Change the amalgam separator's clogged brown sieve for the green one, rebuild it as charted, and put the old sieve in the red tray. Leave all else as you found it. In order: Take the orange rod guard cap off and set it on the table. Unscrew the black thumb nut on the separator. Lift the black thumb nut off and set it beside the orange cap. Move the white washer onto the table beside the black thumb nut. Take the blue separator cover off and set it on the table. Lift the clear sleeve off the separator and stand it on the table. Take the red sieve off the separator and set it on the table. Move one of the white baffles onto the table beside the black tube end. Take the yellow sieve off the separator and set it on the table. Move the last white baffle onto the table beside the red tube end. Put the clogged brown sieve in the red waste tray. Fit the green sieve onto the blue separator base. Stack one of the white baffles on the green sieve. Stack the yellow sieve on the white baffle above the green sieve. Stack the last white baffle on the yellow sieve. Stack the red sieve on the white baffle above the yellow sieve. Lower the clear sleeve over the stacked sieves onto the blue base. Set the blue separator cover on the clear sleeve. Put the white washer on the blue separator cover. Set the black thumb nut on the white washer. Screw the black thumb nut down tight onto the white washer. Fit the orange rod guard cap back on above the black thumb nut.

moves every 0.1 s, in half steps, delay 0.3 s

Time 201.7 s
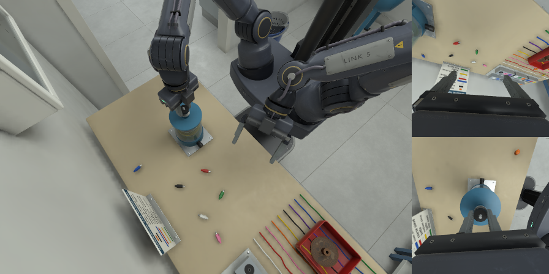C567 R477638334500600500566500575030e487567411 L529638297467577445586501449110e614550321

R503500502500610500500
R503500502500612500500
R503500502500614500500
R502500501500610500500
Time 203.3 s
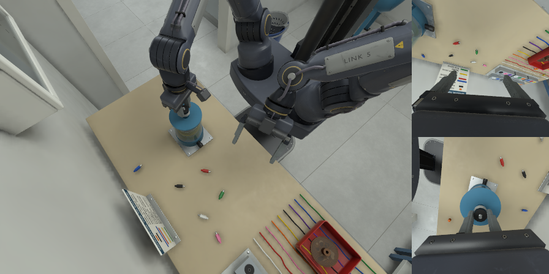C567 R477638334500600500449500414030e504558404 L529638297467577445586501449110e614550321

R499502502500604500500
R499500502500564500500
R502500501500524500500
hold
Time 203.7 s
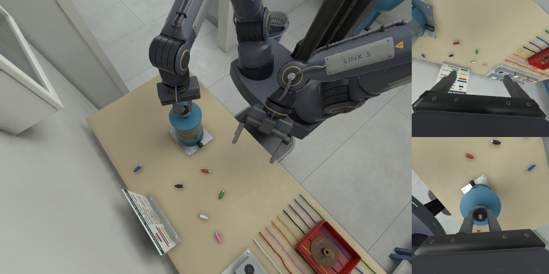C567 R477638333500600500401500490030e508556401 L529638297467577445586501449110e613550321

hold
R502500501500500500510
hold
hold
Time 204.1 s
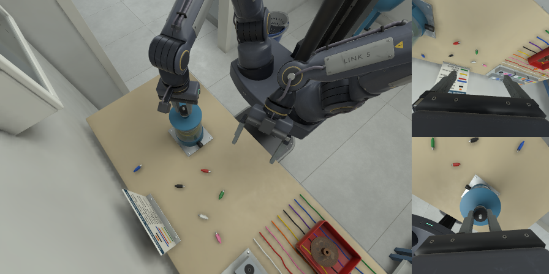C567 R477638333500600500402500519030e509556401 L529638297467577445586501449110e613550321

hold
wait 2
R500500503500492500500
R500500503500454500500
R502498501500412500500
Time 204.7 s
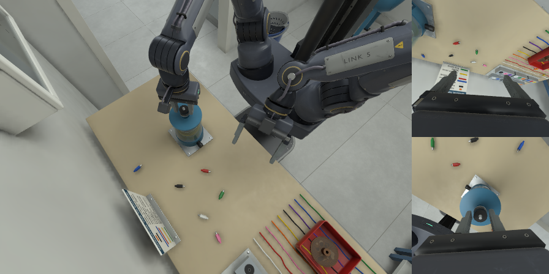C567 R477638333500600500402500519040e509556400 L529638297467577445586501449110e614550321

R500498503500392500500
R500498503500388500500
R500498503500388500500
R502498501500388500500
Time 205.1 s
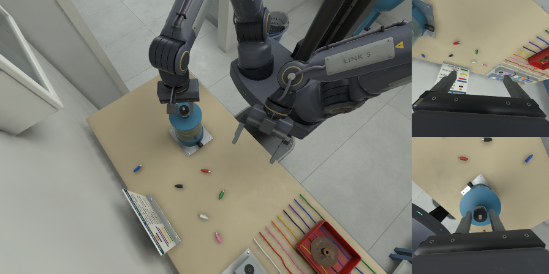C567 R477638333500600500400500495040e508556401 L529638297467577445586501449110e614550321

R502498501500390500500
R502500501500390500500e475510511
R502500501500390500500
R500498503500390500500
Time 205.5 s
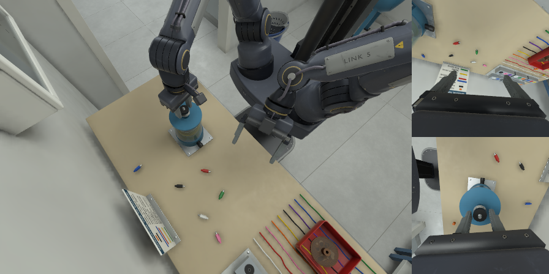C567 R477638333500600501445500416040e504558404 L529638297467577445586501449110e614550321

R500498503500390500500
R502498501501388498500
R502500501501390498500
R502500501500390500500
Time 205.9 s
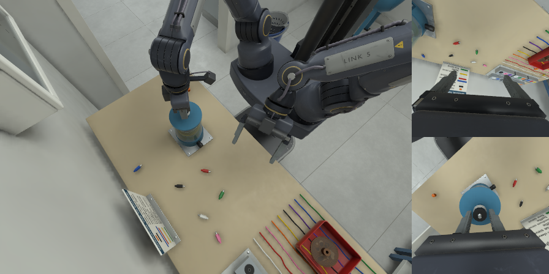C567 R477638333499600500514500401040e499560406 L529638297467577445586501449110e614550321

R502498504500388500500
R503498502500390500500e476514510
R502498501500388500500
R502500501500388500500
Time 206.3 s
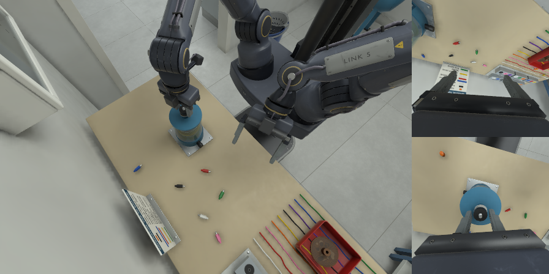C567 R477638333500600500588500453040e495562407 L529638297467577445586501449110e614550321

R502498501500388500500
R502498501500390500500
R502498501500390500500
R500500503500390500500
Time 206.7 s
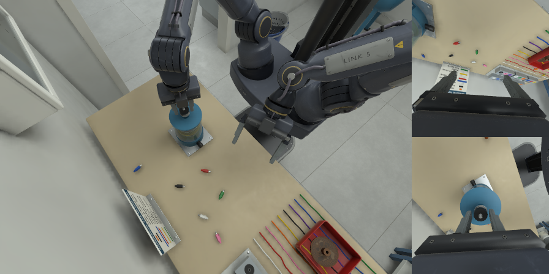C567 R477638333500600500597500525040e490565409 L529638297467577445586501449110e613550321

R500500503500390500500e472524507
R502498501498388499500
R502498501500388500500
R502498501500388500500
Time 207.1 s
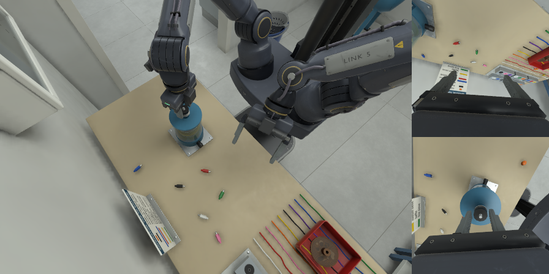C567 R477638334500600500538500592040e486568410 L529638297467577445586501449110e613550321

R502498501500390500500
R502500501500398500500
R502500501500434500500
R503500502500474500500
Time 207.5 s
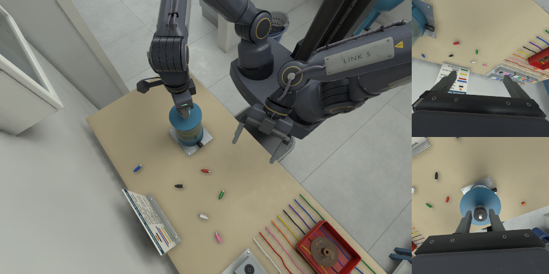C567 R477638334500600500457500590040e481573411 L529638297467577445586501449110e614550321

R502498501
R502498501500500500460
hold
hold
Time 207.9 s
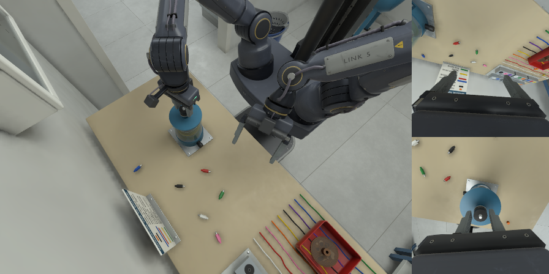C567 R477638334500600500419500559040e478575412 L529638297467577445586501449110e614550321

hold
hold
hold
R502498501500508500500
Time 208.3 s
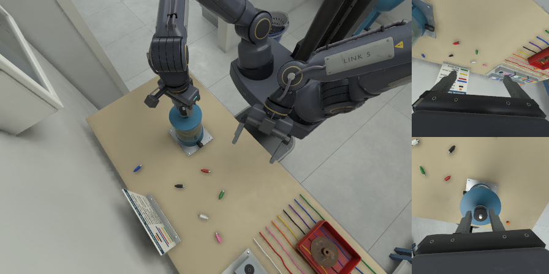C567 R477638334500600500419500558040e478575412 L529638297467577445586501449110e614550321

R502498501500548500500
R502498501499588502500e512486501
R502498501499606502500
R502498501500610500500
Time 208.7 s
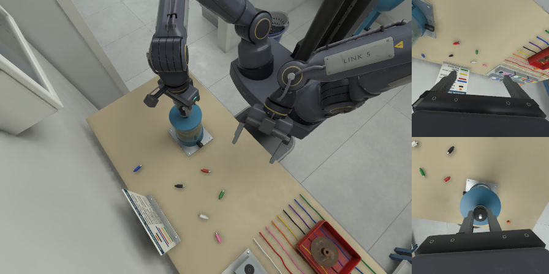C567 R477638334501600500423500564030e478575412 L529638297467577445586501449110e614550321

R502498501500612500500
R502498501500614500500
R502498501500612500500
R502498501500612500500
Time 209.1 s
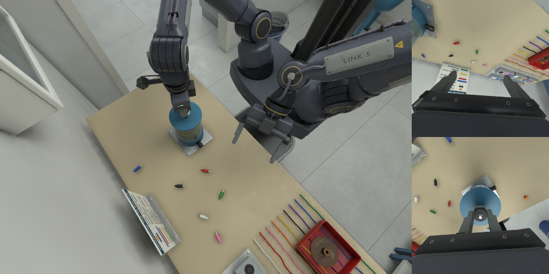C567 R477638334500600500491500600030e482571411 L529638297467577445586501449110e613550321

R502498501500612500500
R502498501500612500500e518488493
R502498501500612500500
R502498501500612500500
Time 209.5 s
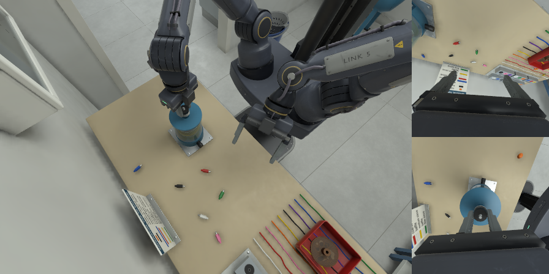C567 R477638334500600500568500573030e487567410 L529638297467577445586501449110e613550321

R502498501500614500500
R502498501502612501500
R502498501500610500500
R502498501500612500500
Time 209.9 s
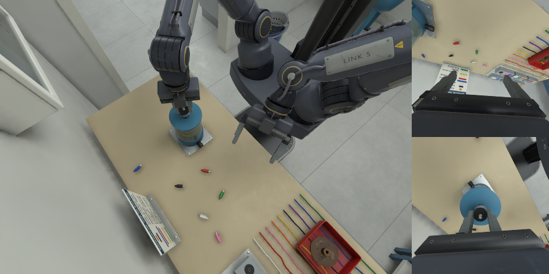C567 R477638334500600500600500510030e492564409 L529638297467577445586501449110e613550321

R502498501500612500500e514494491
R502498501500612500500
R502498501500612500500
R502498501500614500500
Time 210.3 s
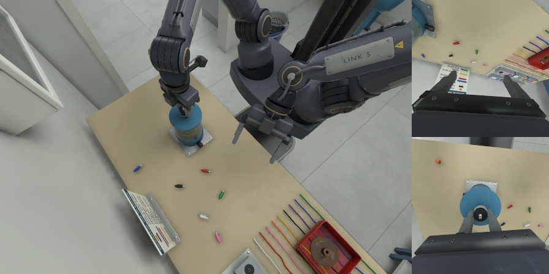C567 R477638334500600500574500433030e496561407 L529638297467577445586501449110e613550321

R502498501500612500500
R502498501500612500500
R502498501500614500500
R502498501500610500500
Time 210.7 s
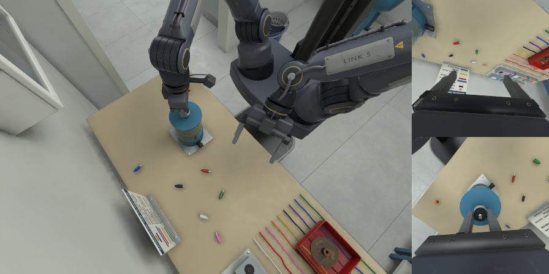C567 R477638334500600500490500401030e500559405 L529638297467577445586501449110e614550321

R500498503500612500500
R500498503500610500500e514496491
R502498501502610501500
R502498501500602500500
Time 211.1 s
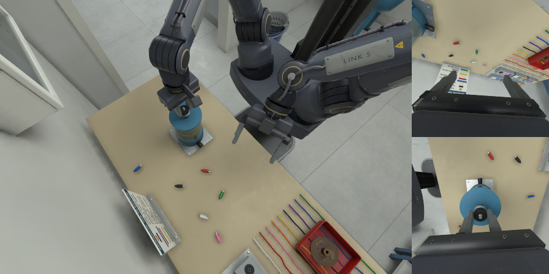C567 R477638334500600500419500442030e505557403 L529638297467577445586501449110e614550321

R502498501500564500500
R502498501500526500500
hold
hold
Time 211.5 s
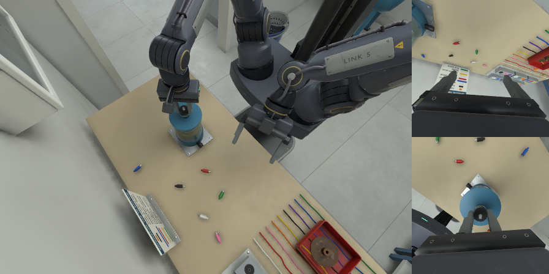C567 R477638334500600500401500514030e509556401 L529638297467577445586501449110e614550321

R502498501500498500510
hold
hold
hold
hold
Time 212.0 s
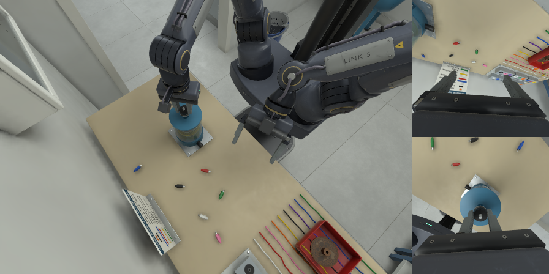C567 R477638334500600500402500519030e510556401 L529638297467577445586501449110e614550321

hold
R500500503500492500500
R500500503500454500500
R500498503500412500500
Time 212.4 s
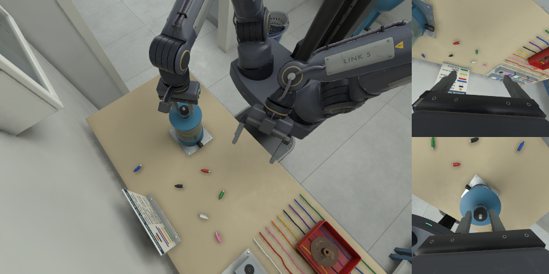C567 R477638333500600500402500518040e510556401 L529638297467577445586501449110e614550321

R500498503500394500500
R502498501500388500500
R502500501500386500500
R500498503500390500500
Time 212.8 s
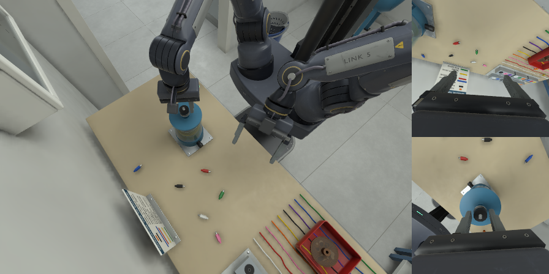C567 R477638334500600500401500485040e508556402 L529638297467577445586501449110e614550321

R502498504500390500500e475510511
R502498501500390500500
R502500501500388500500
R502500501500390500500
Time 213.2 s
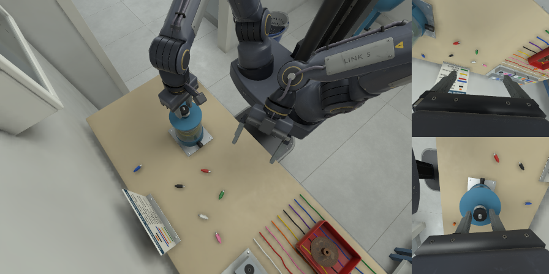C567 R477638334500600500445500417040e504558404 L529638297467577445586501449110e614550321

R500500503500390500500
R500498503500388500500
R502498501500390500500
R502500501500388500500
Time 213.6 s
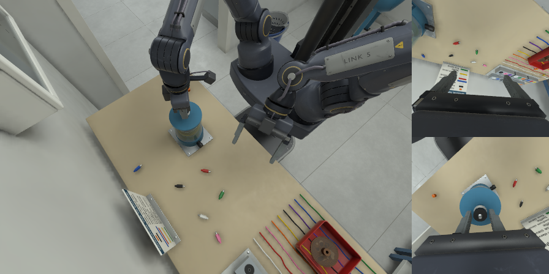C567 R477638334500600500514500401040e499560406 L529638297467577445586501449110e614550321

R502500501500386500500e472514507
R502498501500386500500
R502498501500390500500
R502498501500390500500
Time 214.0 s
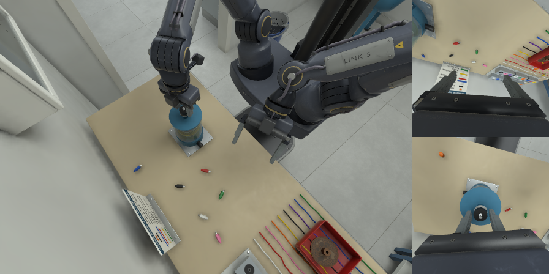C567 R477638334500600500588500452040e495562408 L529638297467577445586501449110e614550321

R502500501500390500500
R502500501500388500500
R502498501500388500500
R500498503499390502500e475522507
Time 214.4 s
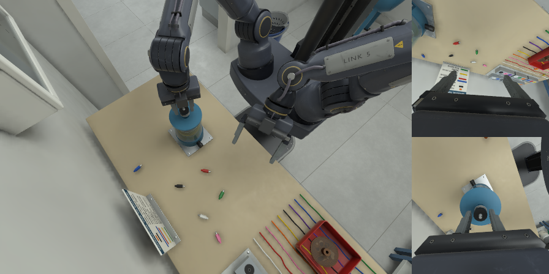C567 R477638334500600500597500524040e490565409 L529638297467577445586501449110e613550321

R502500501500390500500
R502500501500388500500
R502498501500388500500
R503498502500388500500
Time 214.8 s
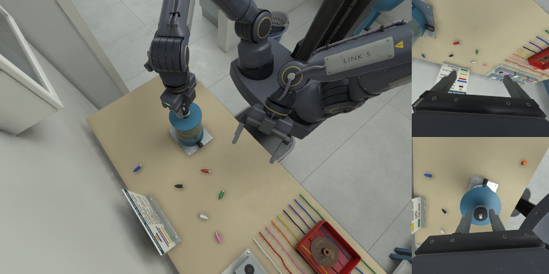C567 R477638334500600500539500592040e485568411 L529638297467577445586501449110e613550321

R502498501500388500500
R502500501500398500500
R500500503500436500500
hold
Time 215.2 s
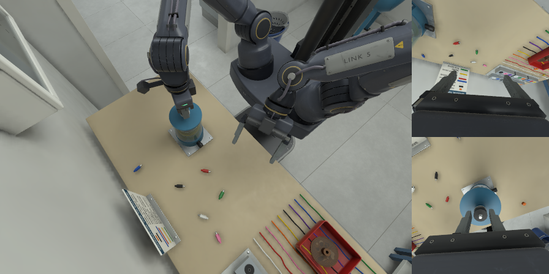C567 R477638334500600500456500590040e481573411 L529638297467577445586501449110e614550321

R502498501
R502498501500500500460
hold
hold
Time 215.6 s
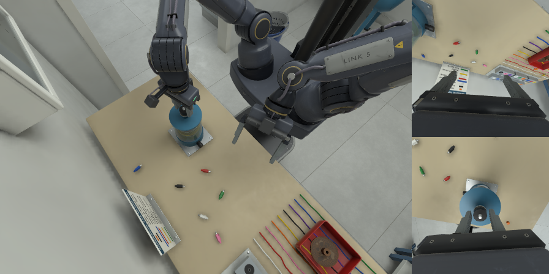C567 R477638334500600500419500559040e478575412 L529638297467577445586501449110e614550321

hold
hold
hold
R502498501500508500500e494504501
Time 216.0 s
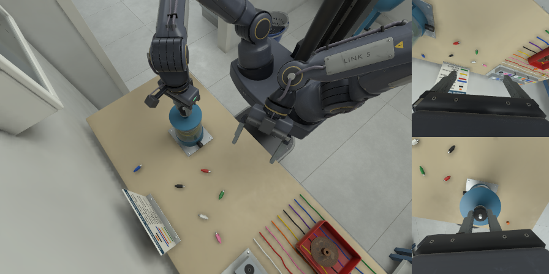C567 R477638334500600500419500558031e478575412 L529638297467577445586501449110e614550321

R502500501500548500500e503496500
R502500501500588500500
R502500501500606500500
R502500501499610502500
R502500501499612502500
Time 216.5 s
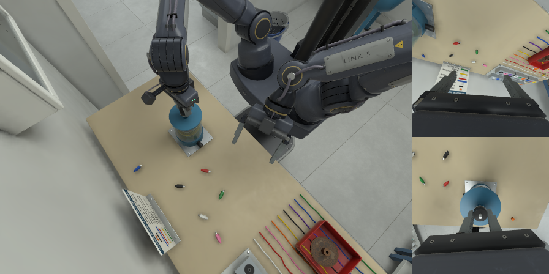C567 R477638334500600500435500576031e478575412 L529638297467577445586501449110e613550321

R502500501500614500500
R502500501500612500500e518486496
R502500501500612500500
R502500501500612500500
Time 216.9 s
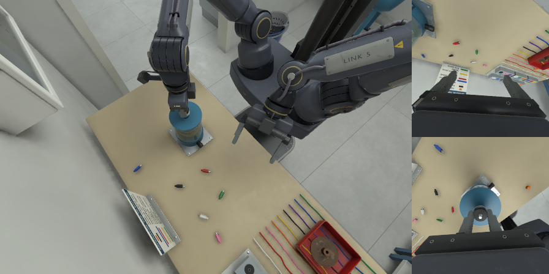C567 R477638334500600500501500600031e484570411 L529638297467577445586501449110e613550321

R502500501500612500500
R502500501500614500500
R502500501500612500500
R502500501500612500500
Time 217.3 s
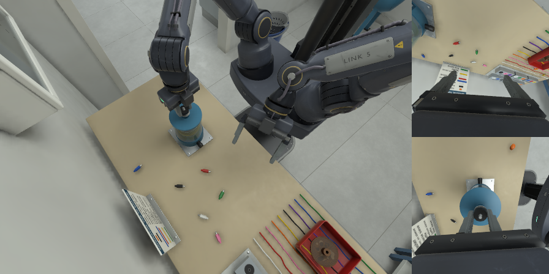C567 R477638334500600500582500558031e488566410 L529638297467577445586501449110e614550321

R502500501500610500500e513490492
R502500501500612500500
R502500501500612500500
R502500501500610500500
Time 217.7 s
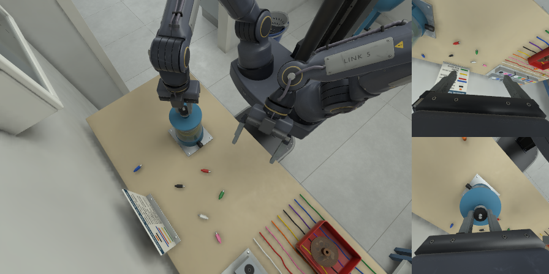C567 R477638334500600500598500478031e493563409 L529638297467577445586501449110e614550321

R502500501500610500500
R502500501500612500500
R502500501500612500500
R502500501500614500500
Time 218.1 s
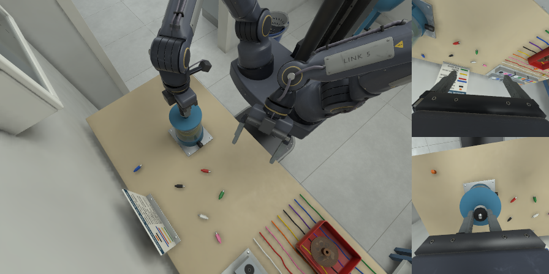C567 R477638334500600500550500413031e497560407 L529638297467577445586501449110e613550321

R502500501500612500500
R502500501500610500500e513496492
R502500501500610500500
R502500501500612500500
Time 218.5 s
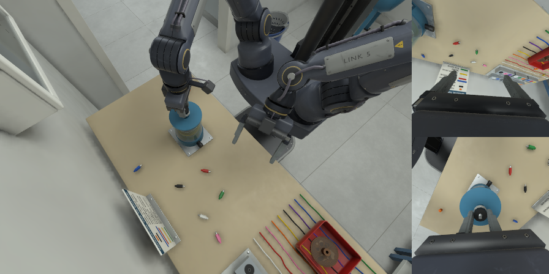C567 R477639334500600500479500402031e502558405 L529638297467577445586501449110e613550321

R502500501500612500500
R502500501500610500500
R502500501500606500500
R502498501500566500500
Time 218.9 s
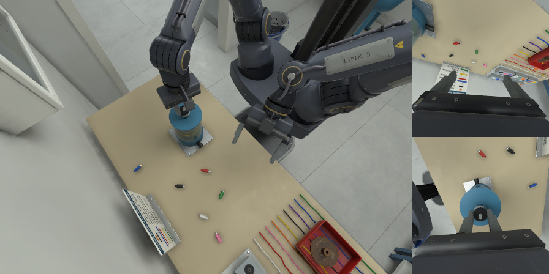C567 R477639334500600500409500459031e505557403 L529638297467577445586501449110e613550321

R502498501500524500500
hold
hold
R502498501500500500510
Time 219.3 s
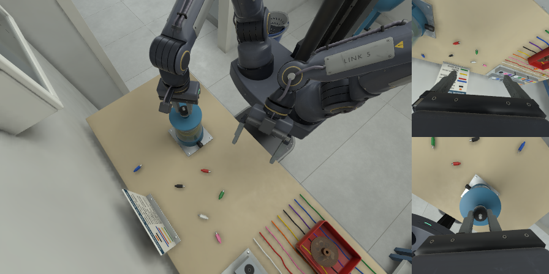C567 R477639334500600500401500517031e510556401 L529638297467577445586501449110e613550321

hold
hold
hold
R500500503500492500500
R500500503500452500500
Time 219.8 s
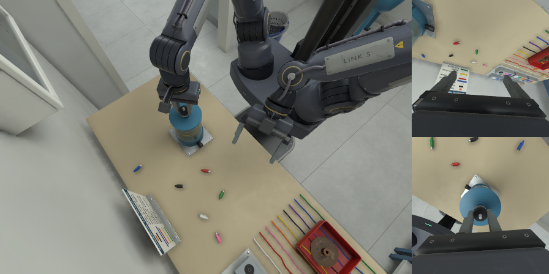C567 R477639334500600500402500519031e510556401 L529638297467577445586501449110e613550321

R502500501500412500500
R500498503500392500500
R502498501500388500500
R502498501500390500500
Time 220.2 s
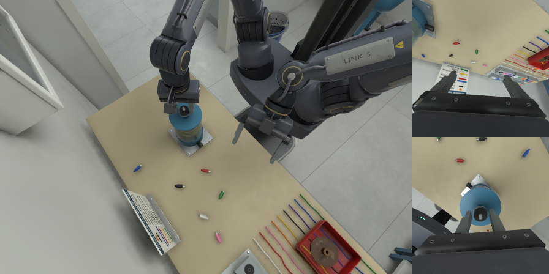C567 R477639334500600500400500495041e509556401 L529638297467577445586501449110e613550321

R502498501500388500500e472512512
R500498503500388500500
R500500503500388500500
R502500501501390498500
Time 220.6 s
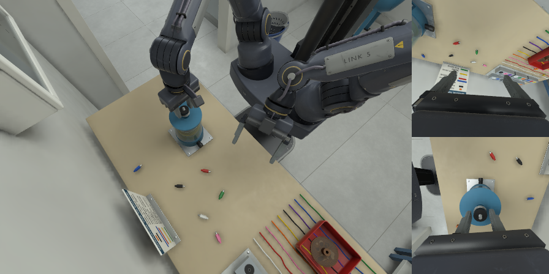C567 R477639333500600500436500423041e505557403 L529638297467577445586501449110e613550321

R502500501501390498500
R500498503500388500500
R502498504500388500500
R502498501500390500500
